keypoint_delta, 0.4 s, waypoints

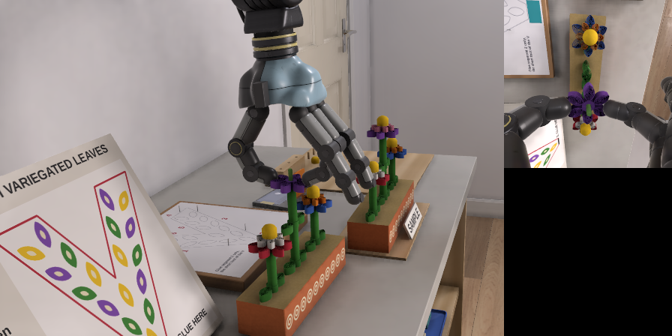R 36 265 790, 6 100 -2, 89 -6 -45, 38, tips 0 -33 158, 30 100 173, 0 29 160, -30 101 174. Camera 442, -2 29 96, 100 7 0

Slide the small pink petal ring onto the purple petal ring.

R500475513499500507501500491t500498500i500517489m500503500r500515489
